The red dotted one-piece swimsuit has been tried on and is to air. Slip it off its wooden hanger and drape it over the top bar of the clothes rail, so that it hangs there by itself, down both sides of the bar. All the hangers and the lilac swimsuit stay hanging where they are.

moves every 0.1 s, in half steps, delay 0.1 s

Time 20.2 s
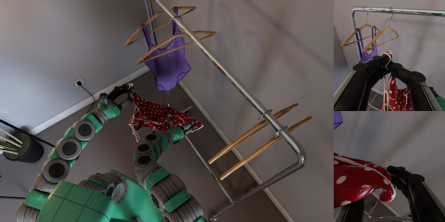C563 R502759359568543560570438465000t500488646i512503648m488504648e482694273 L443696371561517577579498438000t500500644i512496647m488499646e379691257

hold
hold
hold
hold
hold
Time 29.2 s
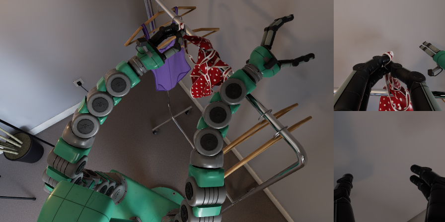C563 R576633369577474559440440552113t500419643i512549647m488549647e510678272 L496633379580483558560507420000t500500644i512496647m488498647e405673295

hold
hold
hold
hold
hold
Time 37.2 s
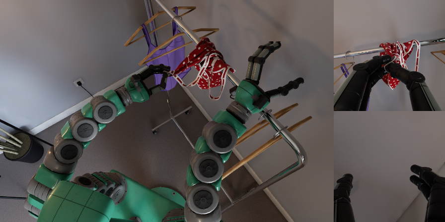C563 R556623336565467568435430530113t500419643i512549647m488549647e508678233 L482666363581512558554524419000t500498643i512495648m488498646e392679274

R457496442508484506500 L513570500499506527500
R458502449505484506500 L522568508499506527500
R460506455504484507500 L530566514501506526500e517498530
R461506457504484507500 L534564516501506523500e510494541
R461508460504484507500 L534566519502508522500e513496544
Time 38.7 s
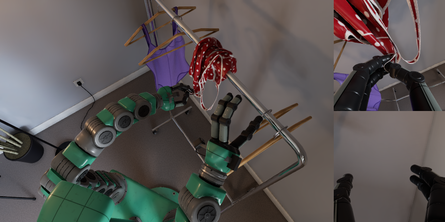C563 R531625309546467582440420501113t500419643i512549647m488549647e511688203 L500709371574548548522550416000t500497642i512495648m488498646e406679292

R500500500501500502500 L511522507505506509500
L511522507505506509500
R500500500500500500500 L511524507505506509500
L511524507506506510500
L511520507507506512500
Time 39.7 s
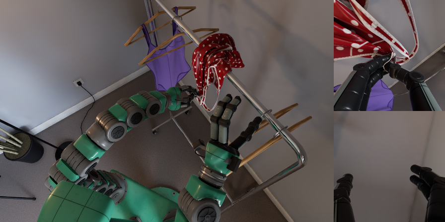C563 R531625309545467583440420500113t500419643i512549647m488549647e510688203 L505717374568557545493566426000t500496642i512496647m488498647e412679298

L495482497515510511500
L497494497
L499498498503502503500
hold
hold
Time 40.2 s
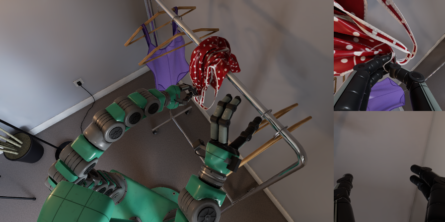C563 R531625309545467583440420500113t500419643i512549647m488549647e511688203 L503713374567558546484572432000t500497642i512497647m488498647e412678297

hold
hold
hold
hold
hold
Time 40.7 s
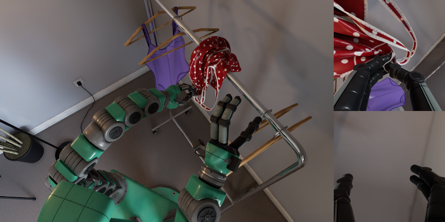C563 R531625309545467583440420500113t500419643i512549647m488549647e511688203 L503713374567558546484572432000t500497642i512497647m488498647e412678297

hold
hold
hold
hold
hold
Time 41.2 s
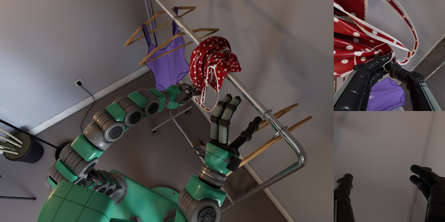C563 R531625309545467583440420500113t500419643i512549647m488549647e511688203 L503713374567558546484572432000t500497642i512497647m488498647e412678297

hold
hold
hold
hold
hold
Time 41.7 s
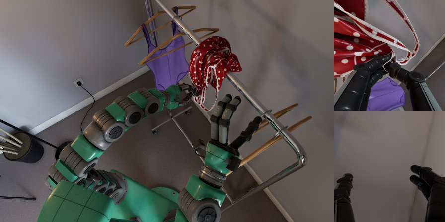C563 R531625309545467583440420500113t500419643i512549647m488549647e511688203 L503713374567558546484572432000t500497642i512497647m488498647e412678297

hold
hold
hold
hold
hold
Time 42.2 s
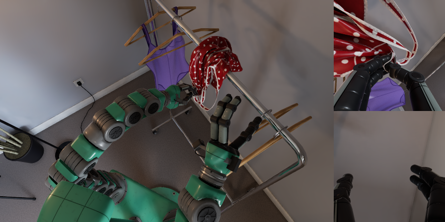C563 R531625309545467583440420500113t500419643i512549647m488549647e511688203 L503713374567558546484572432000t500497642i512497647m488498647e412678297

hold
hold
hold
hold
hold
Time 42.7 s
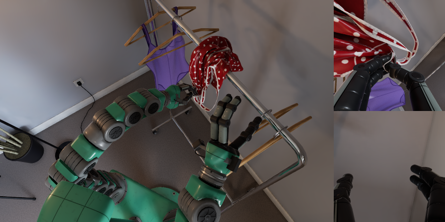C563 R531625309545467583440420500113t500419643i512549647m488549647e511688203 L503713374567558546484572432000t500497642i512497647m488498647e412678297

hold
hold
hold
hold
hold
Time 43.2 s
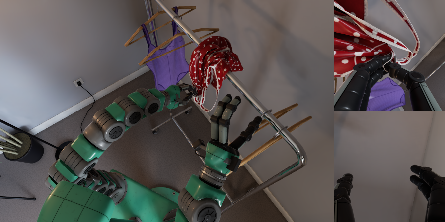C563 R531625309545467583440420500113t500419643i512549647m488549647e511688203 L503713374567558546484572432000t500497642i512497647m488498647e412678297

hold
hold
hold
hold
hold
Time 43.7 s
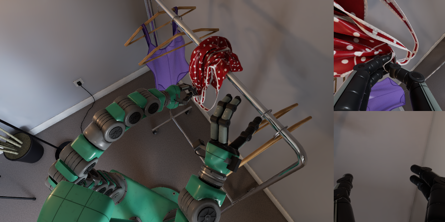C563 R531625309545467583440420500113t500419643i512549647m488549647e511688203 L503713374567558546484572432000t500497642i512497647m488498647e412678297

hold
hold
hold
hold
hold
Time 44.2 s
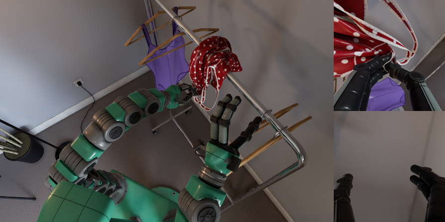C563 R531625309545467583440420500113t500419643i512549647m488549647e511688203 L503713374567558546484572432000t500497642i512497647m488498647e412678297

hold
hold
hold
hold
hold
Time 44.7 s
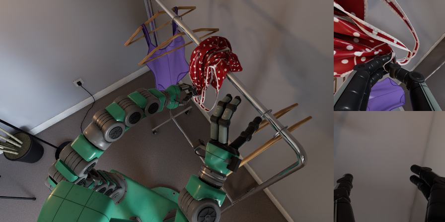C563 R531625309545467583440420500113t500419643i512549647m488549647e511688203 L503713374567558546484572432000t500497642i512497647m488498647e412678297

hold
hold
hold
hold
hold
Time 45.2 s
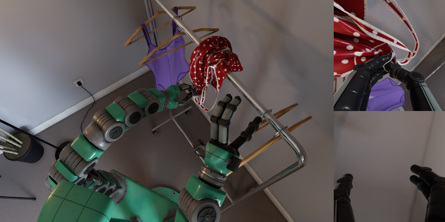C563 R531625309545467583440420500113t500419643i512549647m488549647e511688203 L503713374567558546484572432000t500497642i512497647m488498647e412678297

hold
hold
hold
hold
hold
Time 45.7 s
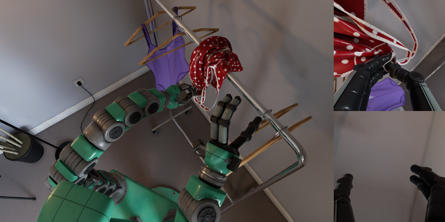C563 R531625309545467583440420500113t500419643i512549647m488549647e511688203 L503713374567558546484572432000t500497642i512497647m488498647e412678297

hold
hold
hold
L503512500497498497500
L504524502495498494500
L505528503495496494500
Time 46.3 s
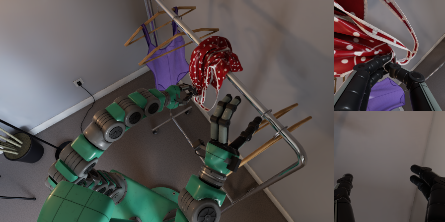C563 R531625309545467583440420500113t500419643i512549647m488549647e511688202 L504715374568558546485571431000t500497642i512497647m488498647e411679298

L505526503496496493500
L505524503496496493500
L504526502495496494500
L503518503
L501508502
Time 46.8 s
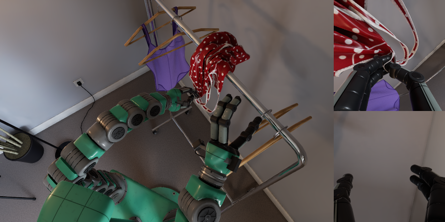C563 R531625309545467583440420500113t500419643i512549647m488549647e511688203 L505722375570556545492569428000t500497642i512497647m488498647e411681299

L497492497504502505500
L495480494506504508500
L493474495508506509500
L492478496509506511500
L495486497
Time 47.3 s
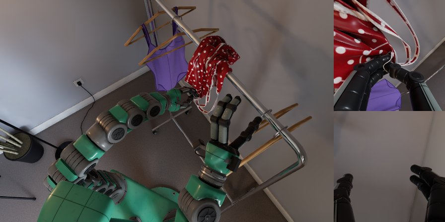C563 R531625309545467583440420500113t500419643i512549647m488549647e511688203 L504719374568557546486571431000t500497642i512497647m488498647e411679297

L499494498501502502500
hold
hold
L500498500
hold
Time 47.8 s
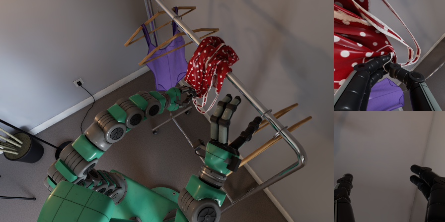C563 R531625309545467583440420500113t500419643i512549647m488549647e511688203 L503717374567558546484572432000t500497642i512497647m488498647e411679297

hold
hold
hold
hold
hold
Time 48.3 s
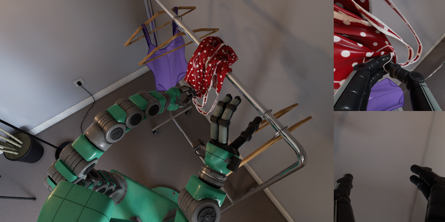C563 R531625309545467583440420500113t500419643i512549647m488549647e511688203 L503717374567558546484572432000t500497642i512497647m488498647e411679297

hold
hold
hold
hold
hold
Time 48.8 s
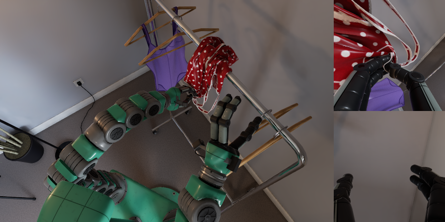C563 R531625309545467583440420500113t500419643i512549647m488549647e511688203 L503717374567558546484572432000t500497642i512497647m488498647e411679297

hold
hold
hold
hold
hold
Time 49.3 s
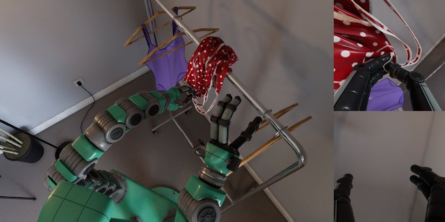C563 R531625309545467583440420500113t500419643i512549647m488549647e511688203 L503717374567558546484572432000t500497642i512497647m488498647e411679297

hold
hold
hold
hold
hold
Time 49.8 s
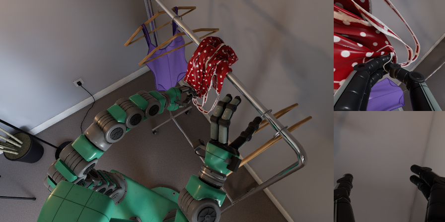C563 R531625309545467583440420500113t500419643i512549647m488549647e511688203 L503717374567558546484572432000t500497642i512497647m488498647e411679297

hold
hold
hold
hold
hold
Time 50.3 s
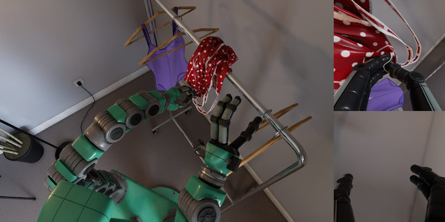C563 R531625309545467583440420500113t500419643i512549647m488549647e511688203 L503717374567558546484572432000t500497642i512497647m488498647e411679297

hold
hold
hold
hold
hold
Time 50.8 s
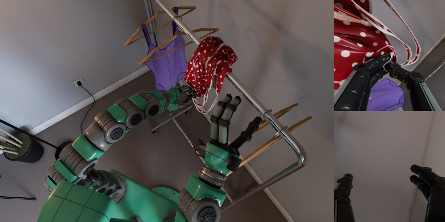C563 R531625309545467583440420500113t500419643i512549647m488549647e511688203 L503717374567558546484572432000t500497642i512497647m488498647e411679297

hold
hold
hold
hold
hold
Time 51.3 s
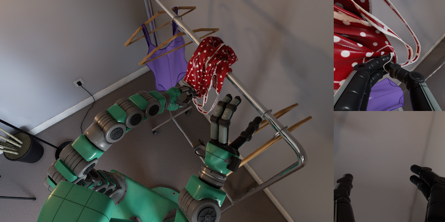C563 R531625309545467583440420500113t500419643i512549647m488549647e511688203 L503717374567558546484572432000t500497642i512497647m488498647e411679297

hold
hold
hold
hold
hold
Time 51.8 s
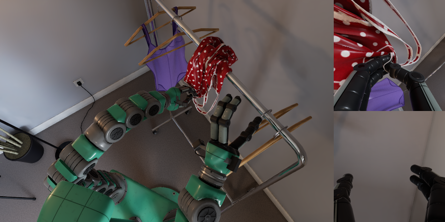C563 R531625309545467583440420500113t500419643i512549647m488549647e511688203 L503717374567558546484572432000t500497642i512497647m488498647e411679297

Lt500485490
Lt500512501
Lt500517505
Lt500523507
Lt500523506
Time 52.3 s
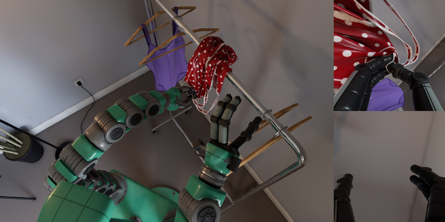C563 R531625309545467583440420500113t500419643i512549647m488549647e511688203 L503717374567558546484572432000t500505642i512503645m488504645e411679297

Lt500523506
Lt500523505
Lt500523505
Lt500523505
Lt500523504
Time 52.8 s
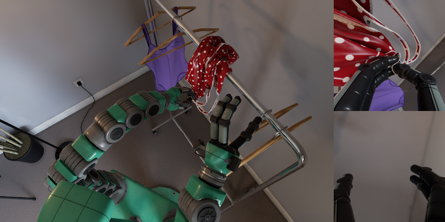C563 R531625309545467583440420500113t500419643i512549647m488549647e511688203 L503717374567558546484572433000t500512642i512509642m488510642e411679297

Lt500524502
Lt500524500
hold
Lt500514500
Lt500511500
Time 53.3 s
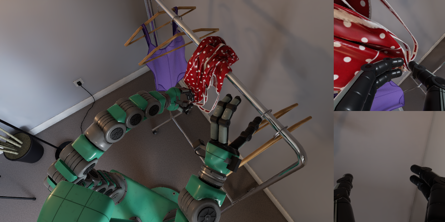C563 R531625309545467583440420500113t500419643i512549647m488549647e511688203 L503717374567558546484572432017t500551646i512517635m488517636e411679297

Lt500509500
Lt500508500
Lt500508499
Lt500508499
Lt500507499
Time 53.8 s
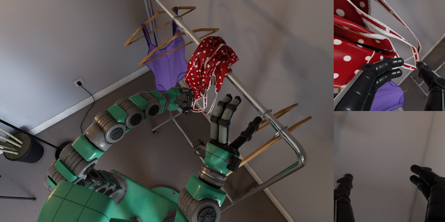C563 R531625309545467583440420500113t500419643i512549647m488549647e511688203 L503717374567558546484572432029t500563646i512517635m488517636e411679297

hold
hold
hold
hold
hold
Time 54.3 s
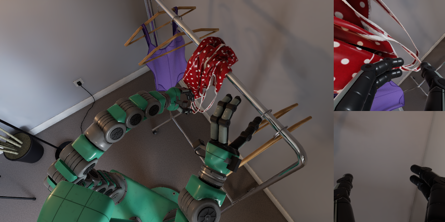C563 R531625309545467583440420500113t500419643i512549647m488549647e511688203 L503717374567558546484572432036t500570645i512517635m488517636e411679297

hold
hold
hold
hold
hold
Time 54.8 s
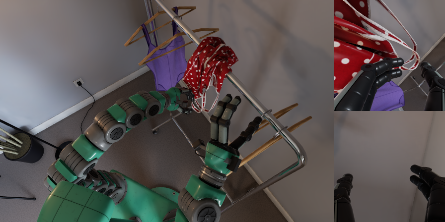C563 R531625309545467583440420500113t500419643i512549647m488549647e511688203 L503717374567558546484572432036t500571645i512517635m488517636e411679297

hold
hold
hold
L475490482499498498500t500481503i500479509m500479508
L448482465498496494500t500472501i500448511m500448511
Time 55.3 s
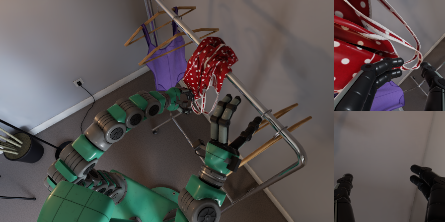C563 R531625309545467583440420500113t500419643i512549647m488549647e511688203 L503717373567558546484572432036t500570645i512517635m488517636e409679296

L437476459498496491500t500480500i500443510m500443510
L438480460495494491500t500495498i500457505m500456505
L437478459494494490500t500509499i500467500m500468500
L437478459493492488500t500515499i500475499m500475499
L437476459493492488500t500516500i500477499m500477499
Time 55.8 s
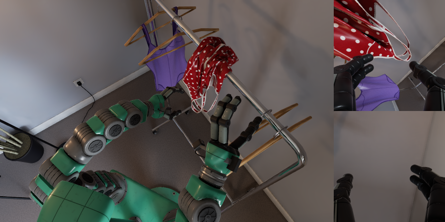C563 R531625309545467583440420500113t500419643i512549647m488549647e511688203 L486711362571552547494571430083t500553646i512453648m488453648e391680282

L438480460493492488500t500518499i500479499m500483499
L437478459491492486500t500512500i500489500m500488500
L442478462491492486500i500491499m500490499
L464486475t500504501i500496500
L488496492499498498500t500503500
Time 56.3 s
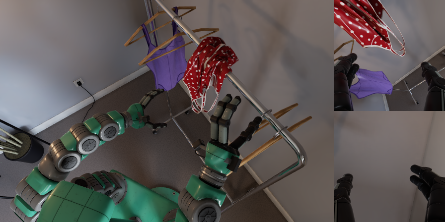C563 R531625309545467583440420500113t500419643i512549647m488549647e511688203 L470705352574546549509566426126t500573646i512428647m488428647e377683270

Lm500499500
hold
hold
hold
hold
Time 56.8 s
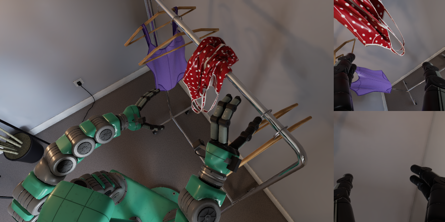C563 R531625309545467583440420500113t500419643i512549647m488549647e511688203 L470705352574546550509566426126t500575646i512426647m488426646e378683270

hold
hold
hold
hold
hold
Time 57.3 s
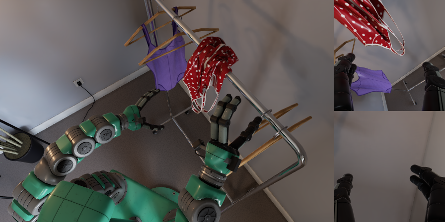C563 R531625309545467583440420500113t500419643i512549647m488549647e511688203 L470705352574546550509566426126t500575646i512426647m488426646e378683270

done
